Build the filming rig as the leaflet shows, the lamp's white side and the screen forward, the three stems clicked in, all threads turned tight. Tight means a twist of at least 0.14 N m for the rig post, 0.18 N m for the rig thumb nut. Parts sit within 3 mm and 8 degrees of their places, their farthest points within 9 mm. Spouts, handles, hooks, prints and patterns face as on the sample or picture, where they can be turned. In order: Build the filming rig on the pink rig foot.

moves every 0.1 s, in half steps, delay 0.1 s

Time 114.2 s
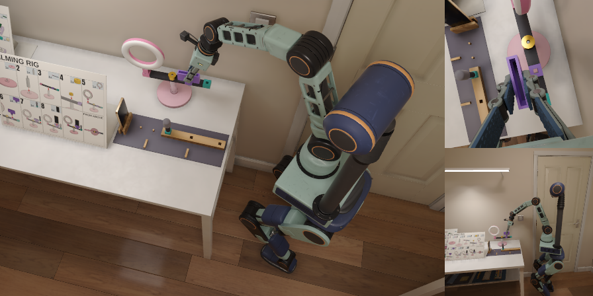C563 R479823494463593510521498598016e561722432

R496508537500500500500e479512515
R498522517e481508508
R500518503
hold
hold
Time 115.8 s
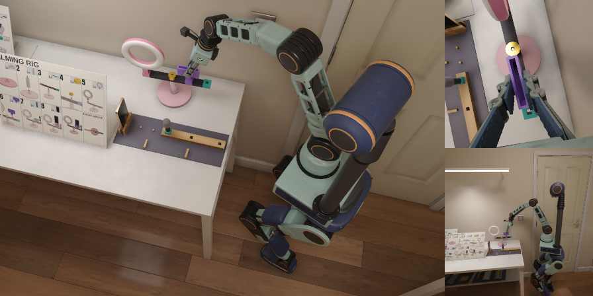C563 R478830501463592510520498598016e556725437

R500512500
R500510500
R500510500
R498516501
R498520501
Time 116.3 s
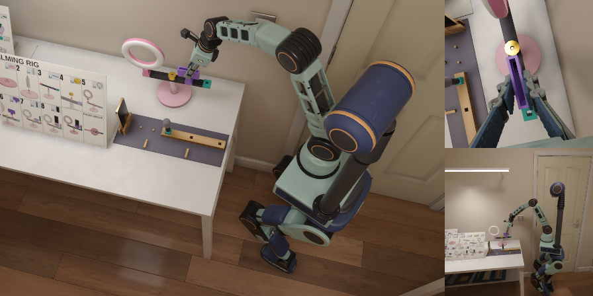C563 R478831501463592510520498598016e555725438

R498524501
R498530501
R498534501
R498540501
R497504503
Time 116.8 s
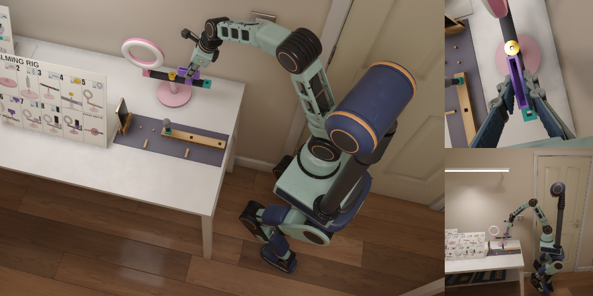C563 R478831501462592510520498598016e555726438

hold
R498504501
hold
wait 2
R500502500
R500500500
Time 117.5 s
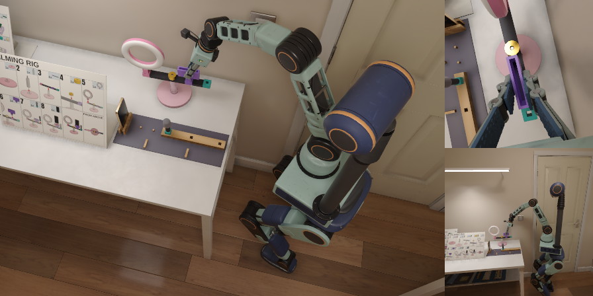C563 R478831501462592510520498598016e555725438

R500498500500500497500
hold
hold
R500498500500500497521
hold
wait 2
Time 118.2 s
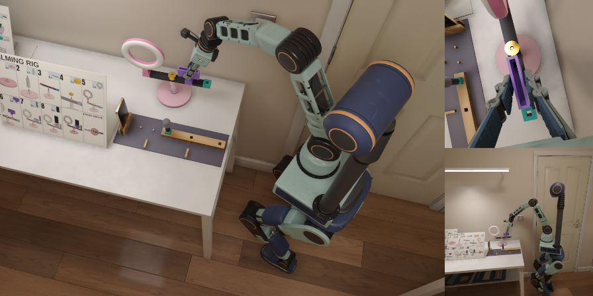C563 R478831501463592510520498598033e555725438

R500502500
hold
R502498499
R506484498
R513470497
R515456493
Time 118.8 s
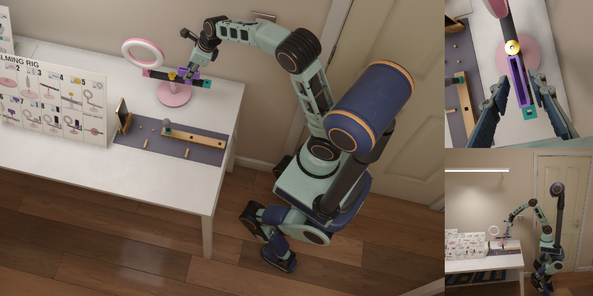C563 R479829501464593510520497598037e557724436

R513454484501500502500
R499464464501500504500
R483480441501500504503
R465500423501500507500
R454516411500502510505
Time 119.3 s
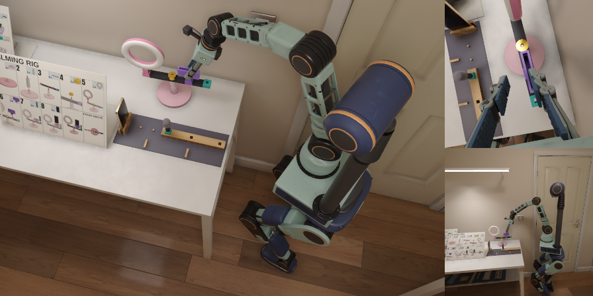C563 R478820491460591511520497598040e564720429

R451526411502502512500
R450528410503502513500
R452530413503502513500
R455532416502500512503
R462540428500500510500
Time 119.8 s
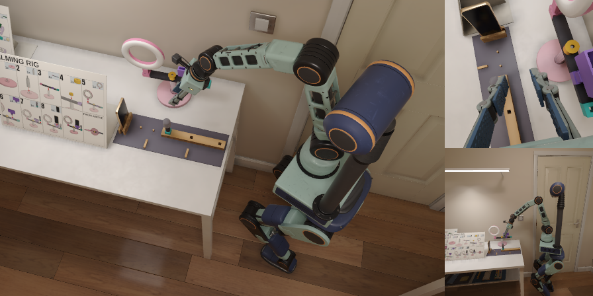C563 R465827466450586513522498598044e563720423

R470544444
R482540468500500503500
R491534486
R497518497
R500506500
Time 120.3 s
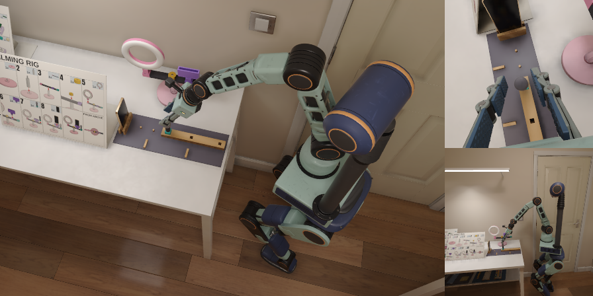C563 R459837456447584513522498598046e557722422

hold
hold
R500516500
R500532500500500503500
R498540501
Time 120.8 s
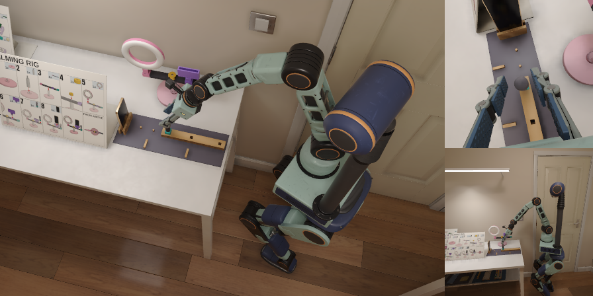C563 R459840456447584513522499598046e555723425

R501540502
R500534500
R500528500
R499514498
hold
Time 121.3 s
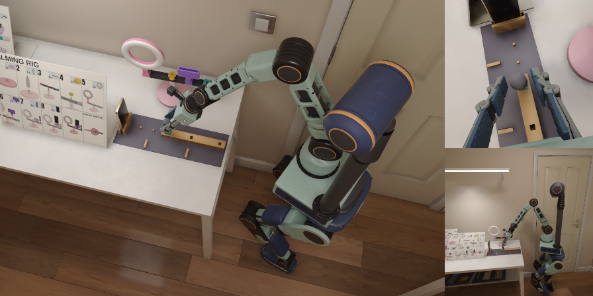C563 R459849457446583513522499598046e551726430

R502500499
R502500499500500500468
R500500500
hold
hold
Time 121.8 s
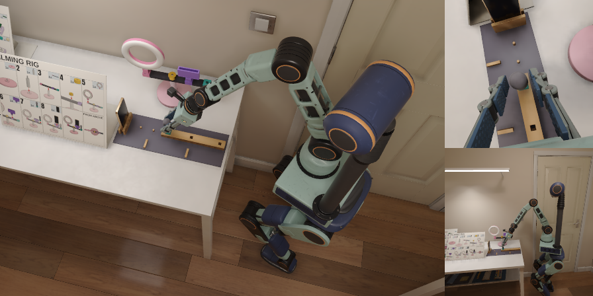C563 R459849456446583514522499598036e551726430

hold
hold
hold
hold
R500482500
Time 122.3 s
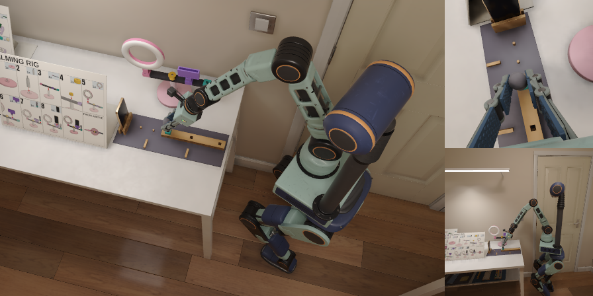C563 R459849456446583513522499598026e551726430

R501460502
R503440503
R505426506
R514412517
R527402530
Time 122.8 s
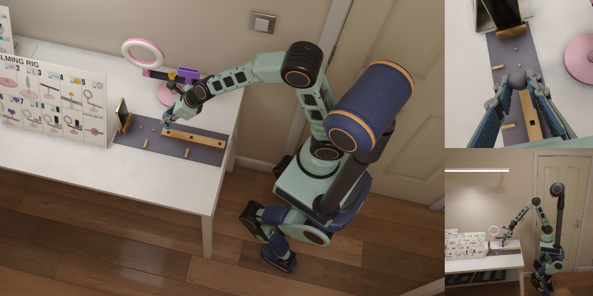C563 R460835457446583513522499598026e561720422

R541412547500498500500
R552424561
R561442572
R567456577
R567466579500498500500
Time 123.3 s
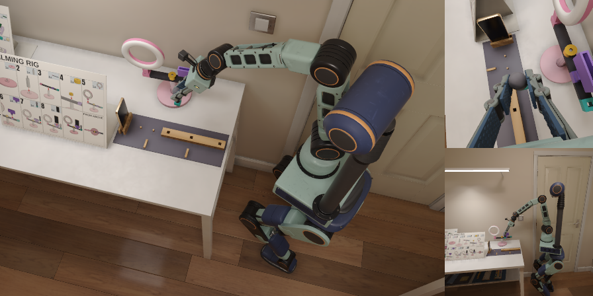C563 R472815470446583513521499598026e575717422

R568470581
R571480581
R566498575
R549526561502500499500
R534550542
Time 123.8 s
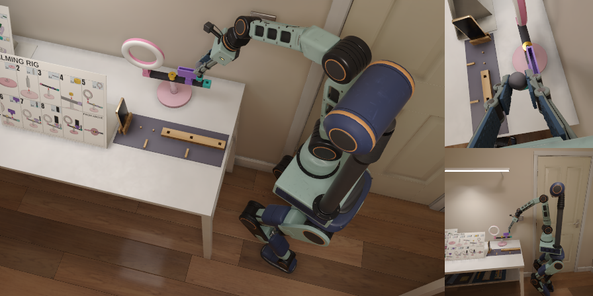C563 R491809492446583512520499598026e582716424

R518554522
R508540506
R500520500
R500508500
hold
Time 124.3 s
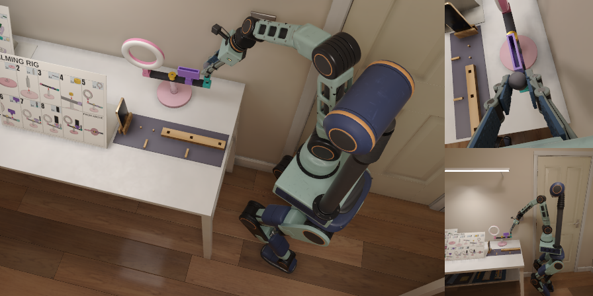C563 R496820497446583513520498598026e576717428

hold
hold
R500502500497502500500
R500506500
R500508500
R502508499500502500500
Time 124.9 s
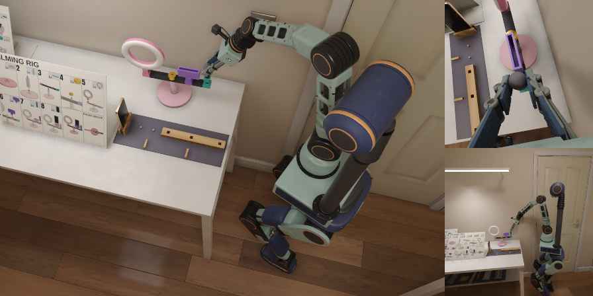C563 R496821497447584512521499598026e575717428

R500508500
R500508500
R500510500
R500512500
R500512500
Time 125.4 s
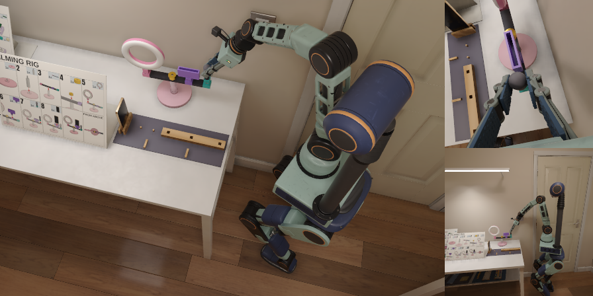C563 R496823497447584513522499598026e574717429

R500512500
R500510500
R500510500
R500512500
R500518500
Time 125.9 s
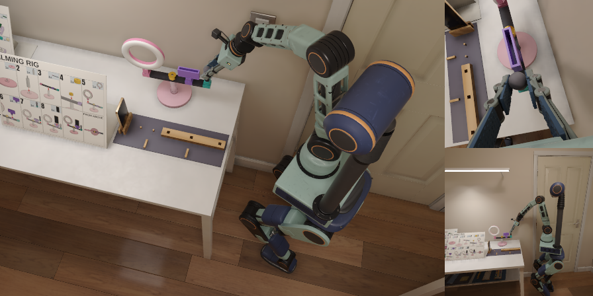C563 R496826497447584513522499598026e573718430

R500522500
R500526500
R499532498
R499536498
R497502503499500498500
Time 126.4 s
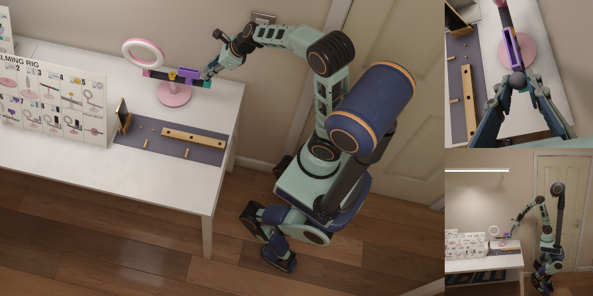C563 R496826498445583513522499598026e573718430

R497500500
hold
hold
hold
hold
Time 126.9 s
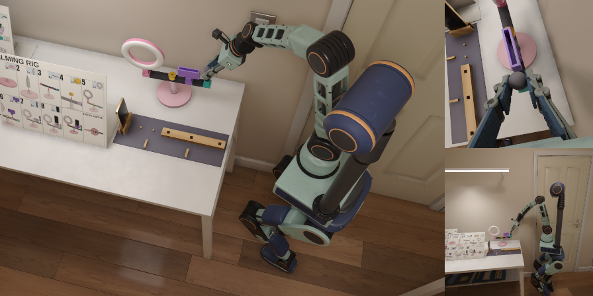C563 R496826498446583513522499598026e573718430

R500500497499500498500
R500498497
hold
hold
R500498497499500498519
hold
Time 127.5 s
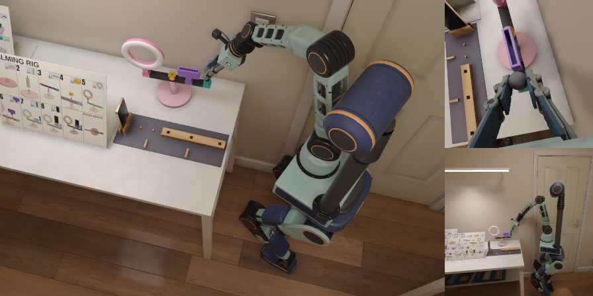C563 R496826498447583513522499598026e573718430

hold
hold
hold
hold
R501490502
R501474502
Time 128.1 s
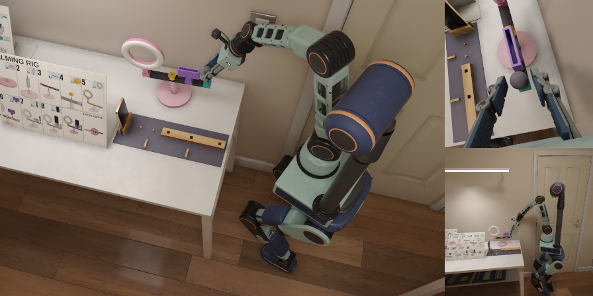C563 R496826497447584513522499598045e574718429

R497460500
R493452498500498500500
R478452492507488499503
R454462481516476497500
R434478473526460497507
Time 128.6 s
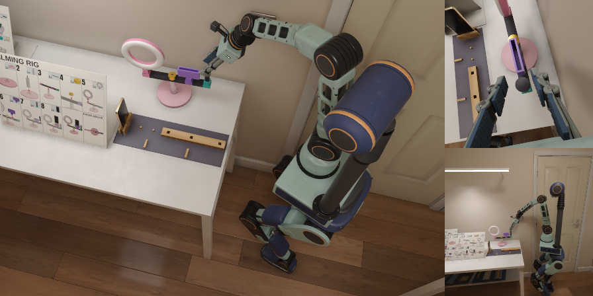C563 R493814496446583513516495599047e577717426

R432492473533448496500
R439502475537440495503
R441506475540436496500
R444508479542438497504
R445508477543440496500
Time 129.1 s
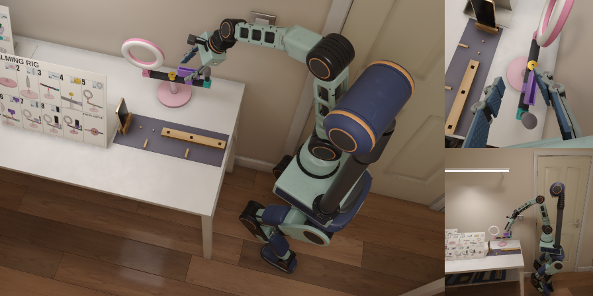C563 R477813490445582513471467590055e572718427

R445506477542440494503
R445506477542438494500
R447508479542438494504
R445508477543440496500
R445508477543440496504
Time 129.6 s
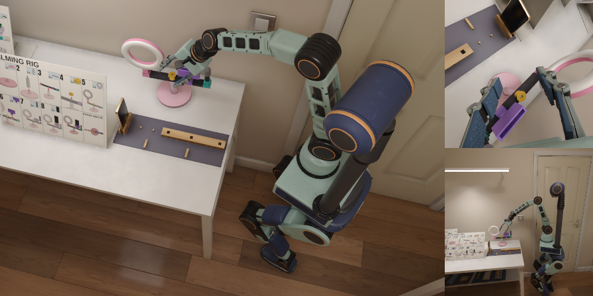C563 R460815483442580514427441534067e563720429

R445506477545440495500
R445506477545440495503
R444506476545440495500
R445508477545440495504
R445508477545440495500
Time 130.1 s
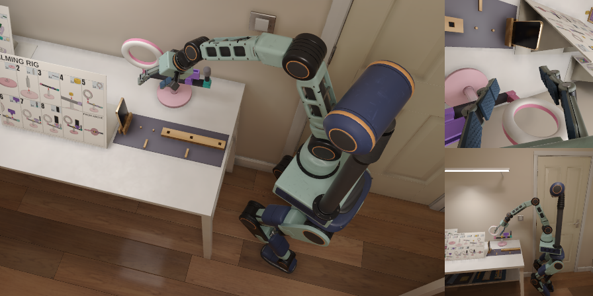C563 R445816477439578515423447465076e556724432

R445508477546442493503
R445508477546442493500
R441508475546442493504
R440512477546442493500
R436520472539450494500
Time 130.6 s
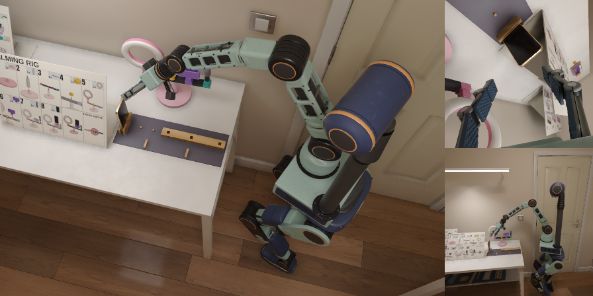C563 R430818471437576515455480413086e546729434

R439530475530464496500
R454536481520476499500
R476536489
R493524498501498502503
R502512499500500500503
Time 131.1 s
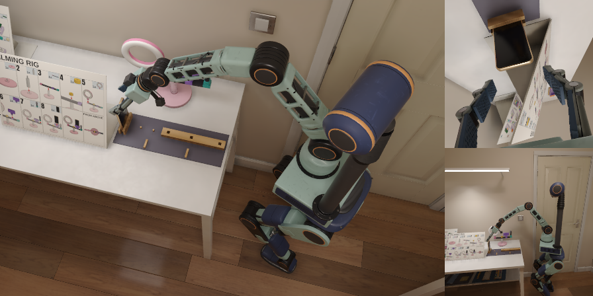C563 R417826466435575515478500403086e537735434

hold
hold
hold
hold
hold
R498516501
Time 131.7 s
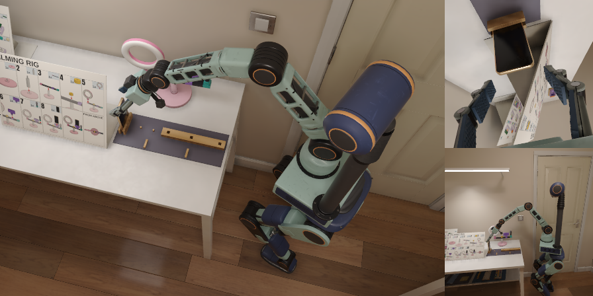C563 R418827466435575515478500403089e537735434

R497532503
R498540504501502502500
R500540503
R500534500
R500526500
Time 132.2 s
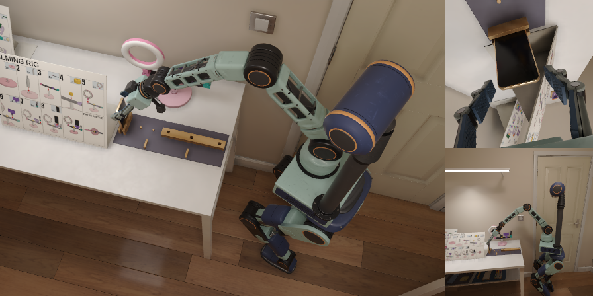C563 R417836466435574516477500403089e534738435

R500514500
hold
hold
R500498500500500500467
hold
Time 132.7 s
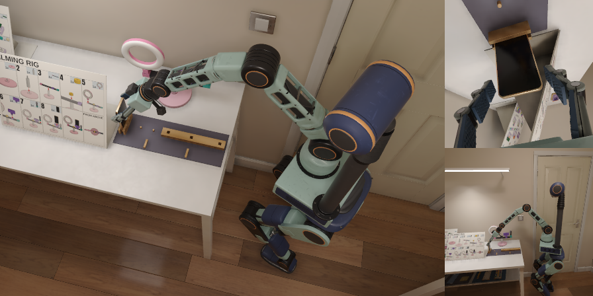C563 R417838466435574516477500403089e532739436

R500500500
hold
hold
hold
hold
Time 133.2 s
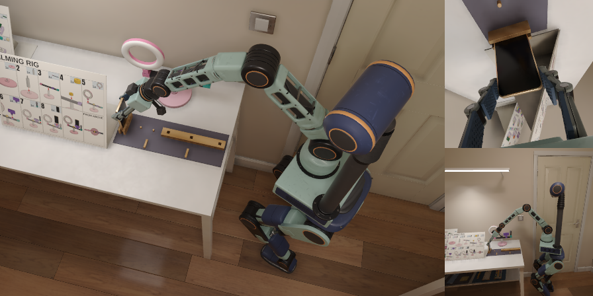C563 R417838466435574516477500403069e532739436

hold
R500482500
R500464500
R501446502
R508440504500502500500
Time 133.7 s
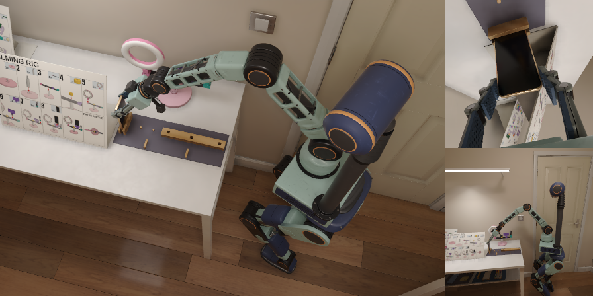C563 R417833466435574516477500403069e534738435

R528432516497514497500
R551434528494526492500
R564442538493542488500
R570452541491554486500
R567456538493558488500
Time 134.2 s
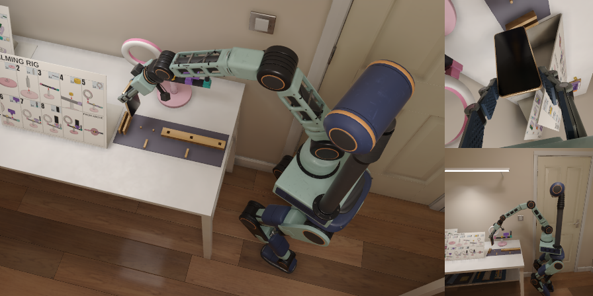C563 R431816473447580527450497413069e543729424

R567458541497560490500
R568458543498562491500
R568458540501562494500
R570458541503562495500
R567458538507560497500
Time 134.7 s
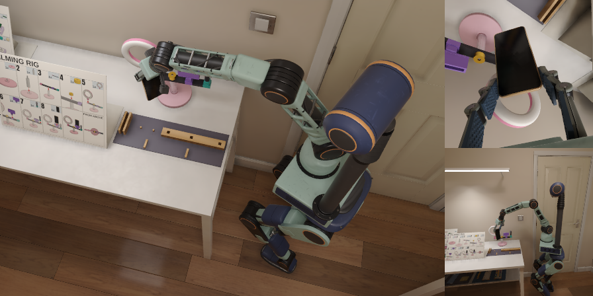C563 R449806484474585547412498453069e544728414

R568458540509562498500
R570458541513562500500
R571458543514560501500
R571458540517556502500e484512477
R569464537514540501500e495504484
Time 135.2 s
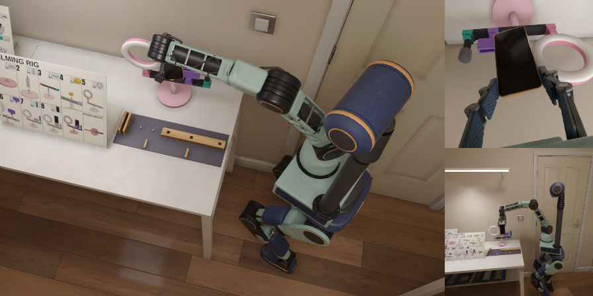C563 R468795495503580561400499506069e541731408

R561478533511526501500
R540502524506514501500
R517520512
R505518503
R503506500
